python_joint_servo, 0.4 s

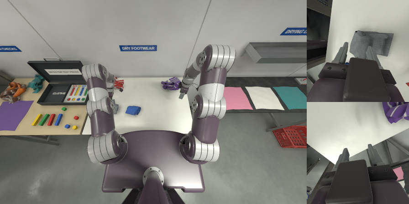R joints 5 50 -12 113 0 28 -75, 470 -226 1013, 1 0 -100, 94 -35 1, 60. L joints 16 79 -22 89 159 -62 -84, 421 365 940, -50 19 -85, 87 17 -47, 58. Torso joints 828. Base. Head 0 60. Camera 11 1 1687, 50 0 -87, 0 -100 0
right.servo_j([0.092, 0.873, -0.214, 1.978, 0.000, 0.493, -1.310])
right.gripper.move(0.060)
left.servo_j([0.275, 1.384, -0.380, 1.551, 2.768, -1.078, -1.461])
left.gripper.move(0.058)
torso.move(0.828)
base.move(0.000, 0.000, 0.000)
head.move(0.000, 1.048)

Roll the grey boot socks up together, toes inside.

left.servo_j([0.292, 1.190, -0.338, 1.901, 2.612, -0.652, -1.234])
left.gripper.move(0.072)
